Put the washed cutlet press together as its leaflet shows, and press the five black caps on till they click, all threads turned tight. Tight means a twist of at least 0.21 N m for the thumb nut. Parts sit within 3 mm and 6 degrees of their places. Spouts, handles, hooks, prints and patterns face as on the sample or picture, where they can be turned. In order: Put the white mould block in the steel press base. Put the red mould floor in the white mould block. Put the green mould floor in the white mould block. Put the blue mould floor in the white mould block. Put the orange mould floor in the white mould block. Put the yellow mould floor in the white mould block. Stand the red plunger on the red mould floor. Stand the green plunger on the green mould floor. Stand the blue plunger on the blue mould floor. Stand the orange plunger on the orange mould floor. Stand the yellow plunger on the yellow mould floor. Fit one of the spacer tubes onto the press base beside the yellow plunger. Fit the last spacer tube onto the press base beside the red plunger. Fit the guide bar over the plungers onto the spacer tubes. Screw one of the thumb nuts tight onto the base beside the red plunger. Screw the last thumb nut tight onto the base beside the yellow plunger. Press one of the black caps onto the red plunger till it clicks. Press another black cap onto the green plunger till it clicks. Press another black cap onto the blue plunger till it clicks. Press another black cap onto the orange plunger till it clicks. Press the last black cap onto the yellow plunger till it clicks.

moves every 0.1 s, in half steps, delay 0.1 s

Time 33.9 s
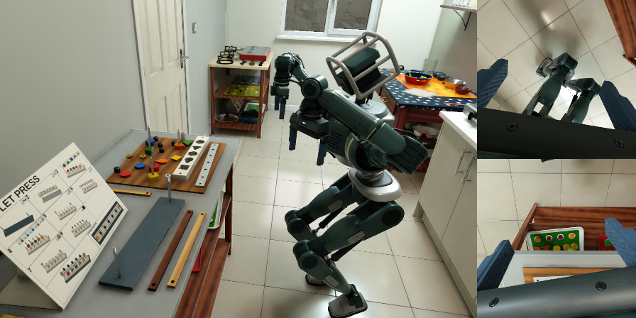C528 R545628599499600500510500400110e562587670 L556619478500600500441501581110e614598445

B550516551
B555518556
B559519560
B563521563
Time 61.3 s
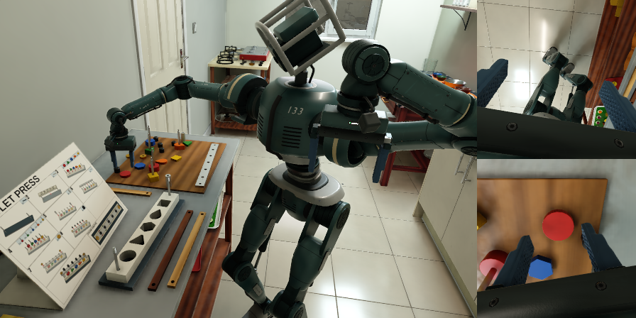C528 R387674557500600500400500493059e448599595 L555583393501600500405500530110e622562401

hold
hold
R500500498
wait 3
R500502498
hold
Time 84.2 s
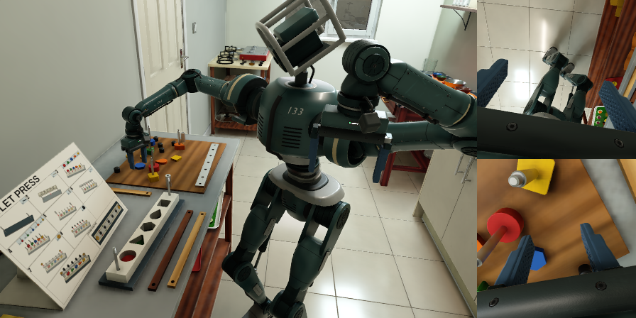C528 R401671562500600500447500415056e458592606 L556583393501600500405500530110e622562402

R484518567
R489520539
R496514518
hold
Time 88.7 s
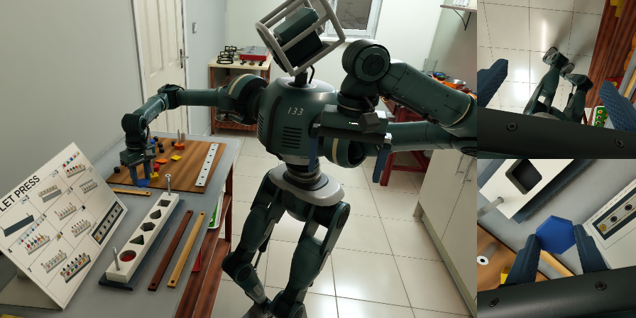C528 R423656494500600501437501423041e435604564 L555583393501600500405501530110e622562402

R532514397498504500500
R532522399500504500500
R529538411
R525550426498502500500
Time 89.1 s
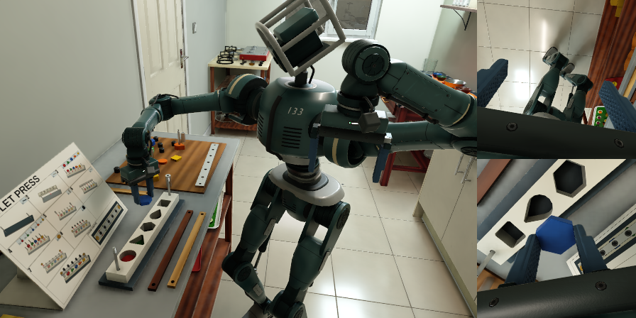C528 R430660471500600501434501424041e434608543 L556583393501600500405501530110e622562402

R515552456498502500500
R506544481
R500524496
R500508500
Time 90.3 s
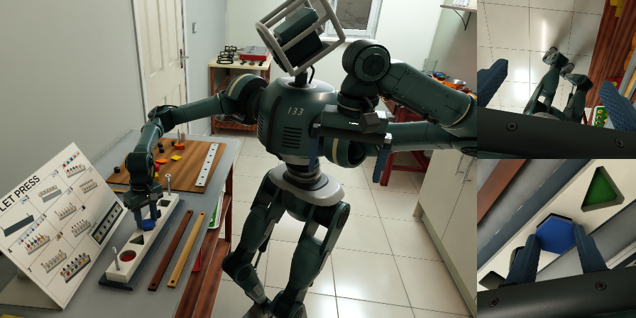C528 R433672463500600500433500426041e435613537 L556583393501600500405500530110e622562402

R500510500
R500506500
R500502500
hold
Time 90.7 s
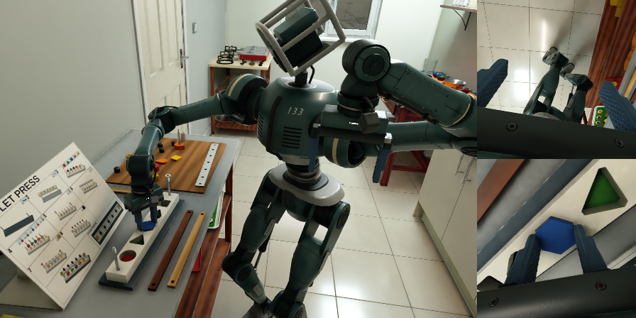C528 R433674463499600500433500426041e435614537 L556583393501600500405500530110e622562402

hold
R500500500500500500510
R500500500500500500509
hold
hold
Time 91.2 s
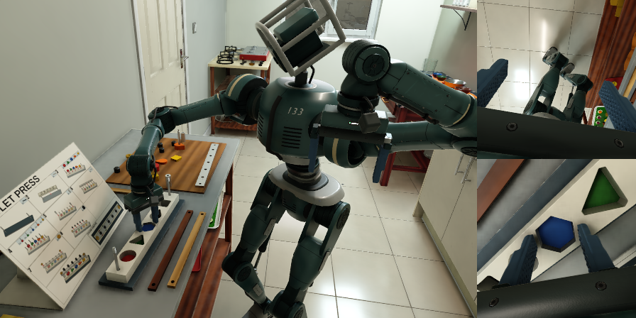C528 R433674463499600500433500426050e435614537 L556583393501600500405500530110e622562402

hold
hold
R500478502500496500500
R499458510500492500503
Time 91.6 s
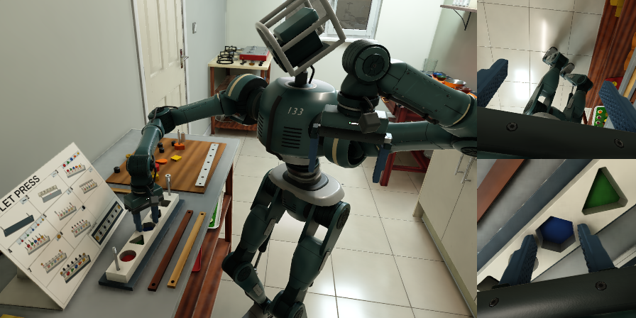C528 R433672463500600500434500425050e435613538 L555583393501600500405501530110e622562402

R500448536500482500500
R500452568500472500500
R497466592500468500500
R498482602500466498500
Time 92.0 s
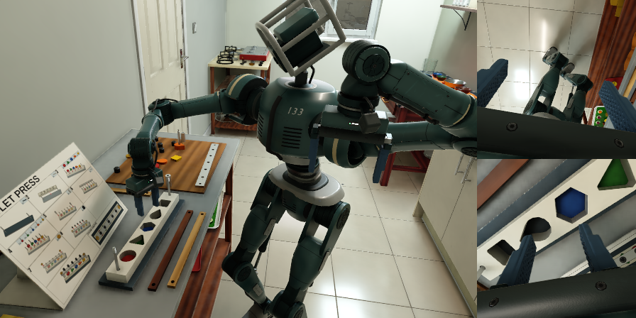C528 R433662476499600500449499414053e434608551 L556583393501600500405500530110e622562402

R499496607500466498500
R499502609500466500500
R499502609502466500500
R497502606502468500500
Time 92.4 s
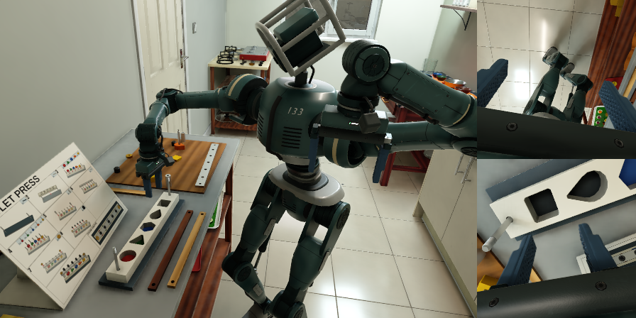C528 R433662500499600500473499404053e438604574 L555583393501600500405500530110e622562402

R495504606500474498500
R495502606500480498500
R495502608500488500500
R493504608
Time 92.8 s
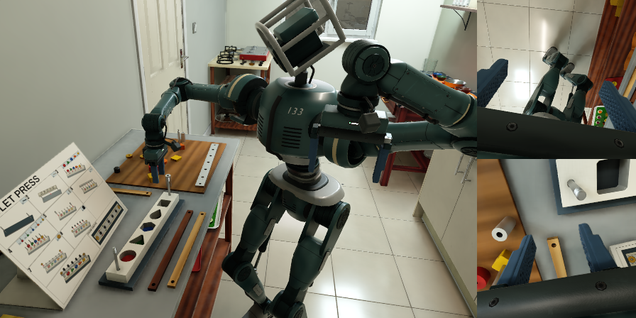C528 R432662523500600499488499401053e449598596 L555583393501600500405500530110e622562402

R491504608
R491502606
R489502605e570466555
R487504607e571470549
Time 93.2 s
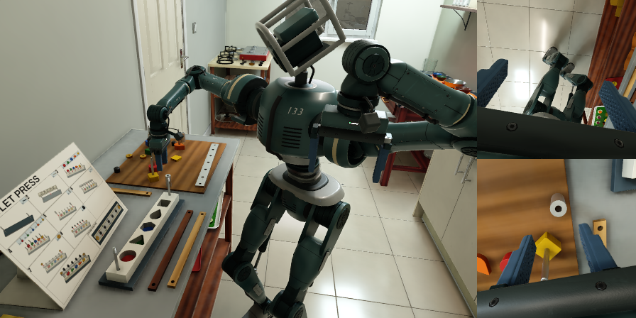C528 R430663547500600500488500401053e464589610 L556583393501600500405500530110e622562402

R483504607e568474540
R479504606
R473506606
R470510601502500502500
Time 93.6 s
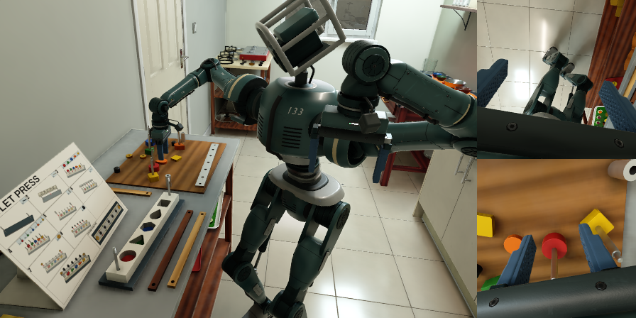C528 R426664570500600499488500401053e478584618 L556583393501600500405500530110e622562402

R473528593
R479542578e506504503
R486546549e496508500
R493540521e490506497
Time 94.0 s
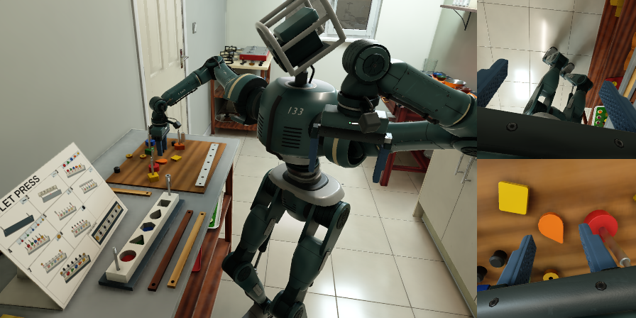C528 R421672586500600500488500401053e480583619 L555583393501600500405500530110e622562402

R499524506e490508497
R500508500e498502500
hold
hold
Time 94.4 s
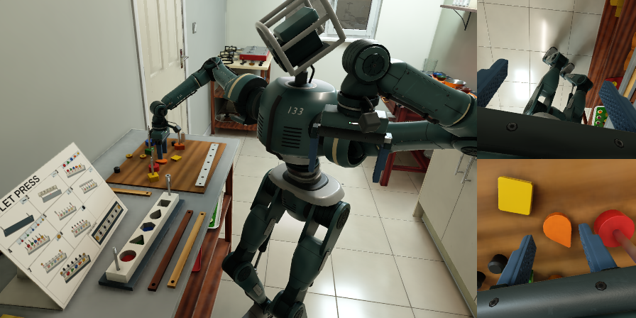C528 R421675587500600500488500401053e479584618 L556583393501600500405500530110e622562402

hold
hold
R498516500
R496530500
R498534500
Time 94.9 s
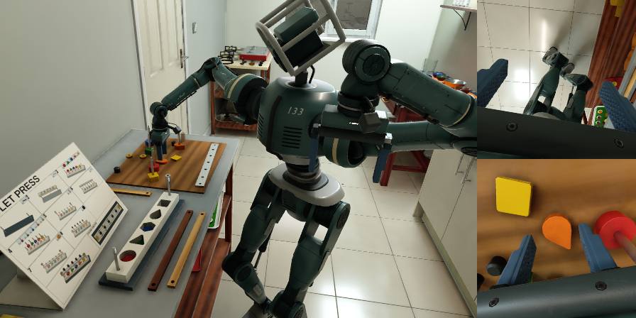C528 R421678587500600500488500401053e477585617 L556583393501600500405500530110e622562402

R500526500
R502514500
R500504500
hold
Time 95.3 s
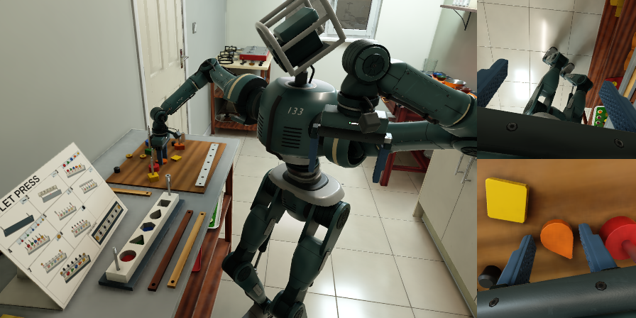C528 R421682587500600500488500401053e476585617 L556583393501600500405500530110e622562402

R500500500500502500460
R500500500500502500460
R500500500500500500460
R500500500500500500460
hold
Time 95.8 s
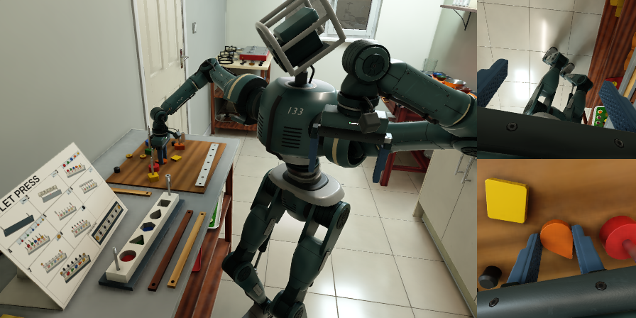C528 R421682587500600500488500401036e475585617 L556583393501600500405500530110e622562402

hold
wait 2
R500482500500504500500
R500458498500508500500
R501436494500520500500
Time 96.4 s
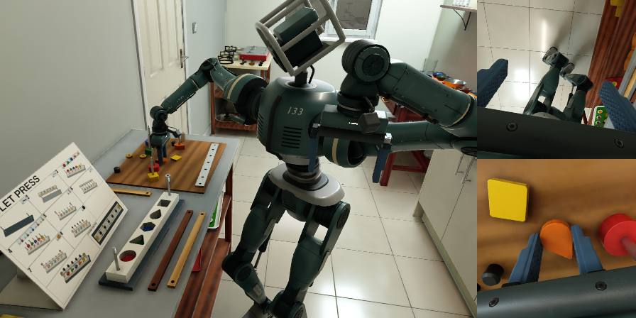C528 R421678587500600500484500401036e477584617 L555583393501600500405501530110e622562402

R501422490500530500500e529492512
R502418480500534500500
R504420468498536498500
R505426456498536498500
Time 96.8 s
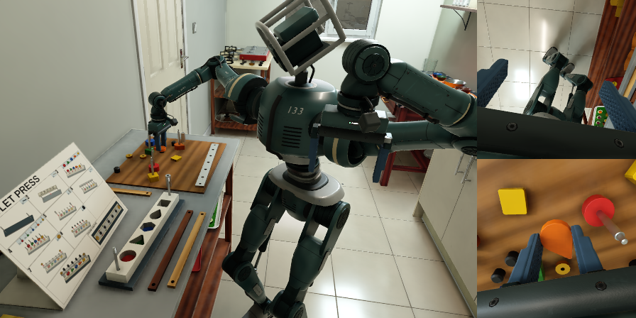C528 R422660583500600500460500408036e482582619 L556583393501600500405501530110e622562401

R507436442500536498500
R510452431500536500500
R512466421500536500500
R512478417500536498500e456520483
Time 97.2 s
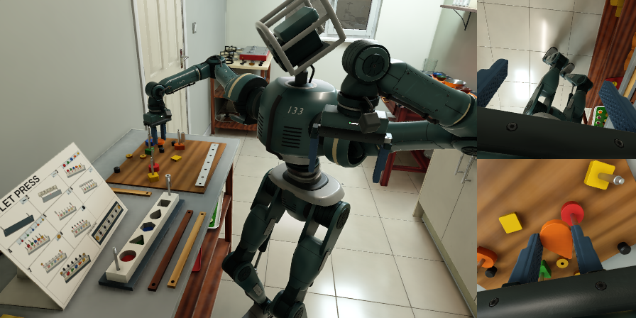C528 R423649568500600500437500422036e478582618 L556583393501600500405501530110e622562401

R512488415500536498500
R512496413498536500500
R514502413498536500500
R514506413500538500500
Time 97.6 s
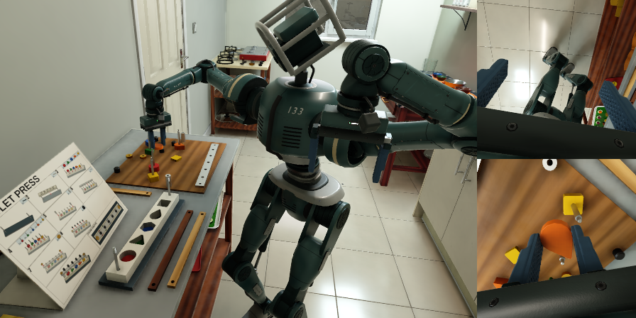C528 R426647550500600500419500442036e467587612 L556583393501600500405501530110e622562401

R513506411500538500500
R512504413500536500500
R512504413500536500500
R514504413500536500500
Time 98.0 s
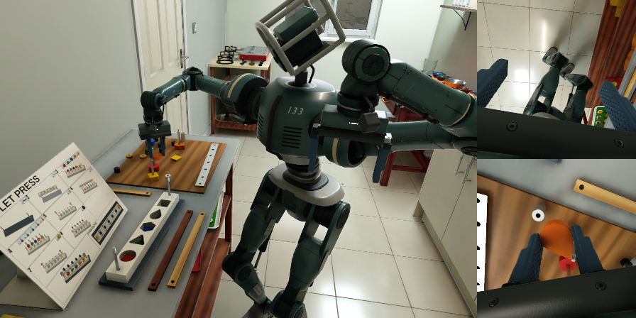C528 R429648530500600500406500466036e453594601 L556583393501600500405501530110e622562401

R512504413498536498500
R512504413498536500500
R512504413500536500500
R512506413500538500500
